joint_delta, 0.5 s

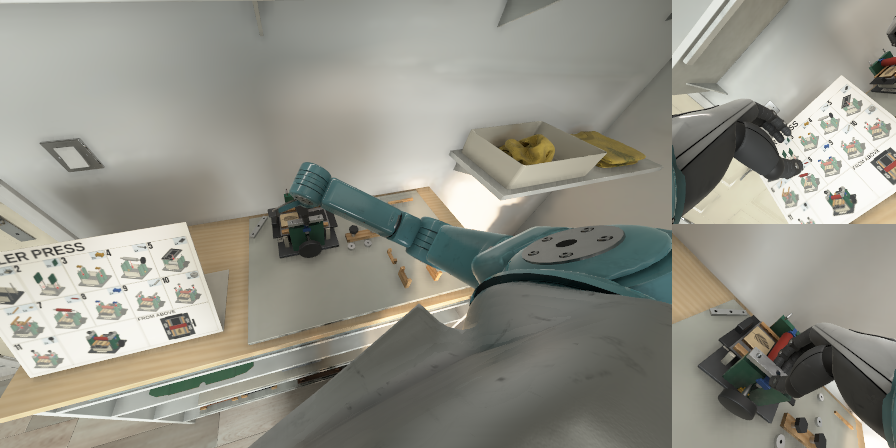R joints 37 30 -35 106 13 -94 53, 516 -243 1038, 0 -3 -100, 94 -33 1, 13, tips 15 32 124, 24 60 125, 7 59 125. L joints -1 65 9 131 60 -45 14, 449 294 1184, 43 -20 -88, -80 37 -47, 40, tips 15 -19 124, 24 -75 125, 6 -74 125. Torso joints 446. Base. Head -36 47. Camera 94 -47 1503, 55 -40 -73, -59 -81 0

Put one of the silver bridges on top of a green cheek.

R497499499502497500502487t500517494i499493498m499490495 L499500501500500500500499t500500500i500501500m500500500 B500500500
